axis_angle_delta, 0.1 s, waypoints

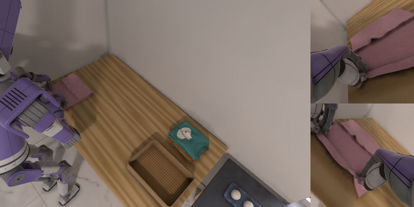R 297 86 797, 0 0 -100, 100 5 0, 0, tips 15 42 122, 16 56 124, 4 56 124, -12 52 122. L 348 265 797, 0 0 -100, -100 9 0, 0, tips 17 -44 121, 26 -56 125, 5 -55 124, -12 -52 122. Base. Camera -110 -754 1888, 58 25 -77, 54 -83 13

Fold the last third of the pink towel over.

right position: 0.0 -0.1 0.2; rotation: -0.51 0.43 -0.74 0.4; thumb: 0.5 2.8 -1.5; index: 0.3 -1.9 -0.8; middle: 0.1 -0.9 -0.4; ring: 0.0 0.0 0.0
left position: 0.1 0.0 0.2; rotation: -0.54 -0.37 -0.76 0.6; thumb: 0.2 -2.7 -1.4; index: -0.6 1.9 -0.9; middle: 0.0 0.8 -0.3; ring: 0.0 0.1 0.0
base: 0.0 0.0 0.0
